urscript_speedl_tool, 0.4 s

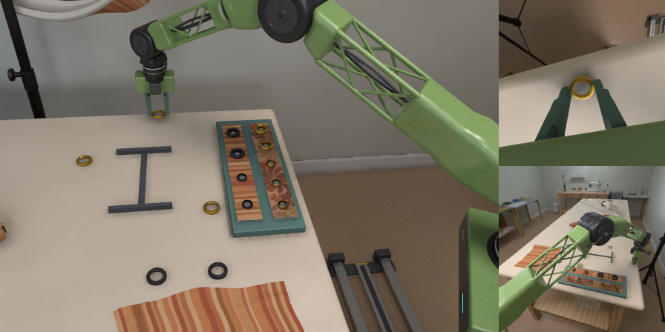R -250 769 1208, 0 100 0, 99 0 14, 40. Base. Camera 784, 2 62 78, 100 -4 0

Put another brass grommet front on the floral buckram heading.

speedl(in_tool([-0.106, 0.110, -0.093, 0.00, 0.00, 0.00]), a=5)
rq_move(175)
set_base([0.000, 0.000, 0.000])
